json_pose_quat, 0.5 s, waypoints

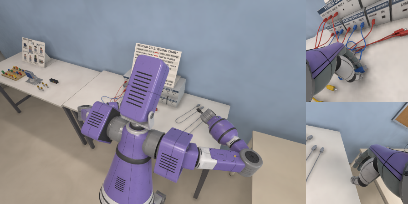R 467 -307 192, 7 6 -100, 78 -62 2, 25, tips 15 27 124, 24 67 125, 7 66 125, -10 41 66. L 471 312 16, 8 -9 -99, -84 -54 -2, 13, tips 15 -32 125, 24 -60 126, 6 -60 125, -10 -40 66. Base. Camera -332 -295 1113, 64 34 -69, 44 -90 -3
{"right": {"position": [0.467, -0.307, 0.192], "rotation": [0.011, -0.899, -0.435, -0.046], "gripper": 0.025, "thumb": [0.015, 0.027, 0.124], "index": [0.024, 0.067, 0.125], "middle": [0.007, 0.066, 0.125], "ring": [-0.010, 0.041, 0.066]}, "left": {"position": [0.471, 0.312, 0.016], "rotation": [0.018, 0.877, -0.477, 0.056], "gripper": 0.013, "thumb": [0.015, -0.032, 0.125], "index": [0.024, -0.060, 0.126], "middle": [0.006, -0.060, 0.125], "ring": [-0.010, -0.040, 0.066]}, "base": [0.000, 0.000, 0.000]}

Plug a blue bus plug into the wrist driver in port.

{"right": {"gripper": 0.026, "thumb": [0.015, 0.026, 0.124], "index": [0.024, 0.066, 0.125]}, "left": {"position": [0.470, 0.311, 0.014], "rotation": [0.018, 0.880, -0.471, 0.055], "gripper": 0.000, "thumb": [0.017, -0.056, 0.115], "index": [0.022, -0.047, 0.122], "middle": [0.006, -0.046, 0.120], "ring": [-0.010, -0.040, 0.062]}}
